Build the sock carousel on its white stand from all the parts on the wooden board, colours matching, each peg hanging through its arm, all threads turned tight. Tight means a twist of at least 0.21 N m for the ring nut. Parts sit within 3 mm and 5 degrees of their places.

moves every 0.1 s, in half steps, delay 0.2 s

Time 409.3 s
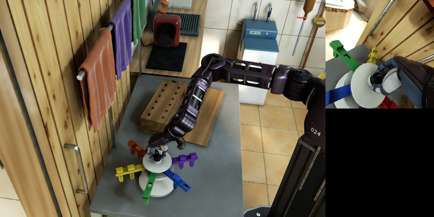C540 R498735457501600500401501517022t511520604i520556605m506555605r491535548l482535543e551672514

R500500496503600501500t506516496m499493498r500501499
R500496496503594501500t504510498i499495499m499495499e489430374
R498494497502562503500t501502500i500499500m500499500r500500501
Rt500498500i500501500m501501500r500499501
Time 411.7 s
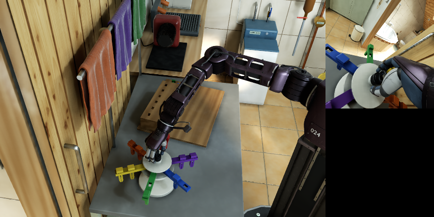C540 R497735457501600501439501420037t512514604i520563605m506564605r492533556l482533550e554668520

R505498497499402498500t500502500i499498500m500498500
R505498497499394498500t500505500i499495500m500496500e475544431
R504498495498392501500
R506502498497420499500t500504500i500496500m500496500
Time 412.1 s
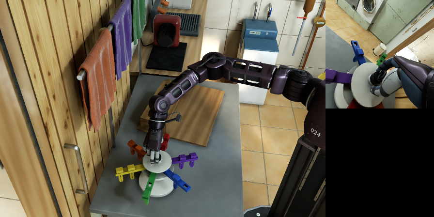C540 R497735457500600501488501401035t512515604i520563605m506563605r492533556l482533550e551671516

R503498498498460501500t500504500i500496500m500496500
Rt500501500i500496500m500496500
Rt500499500i500496500m500496500
Ri500501500m500496500
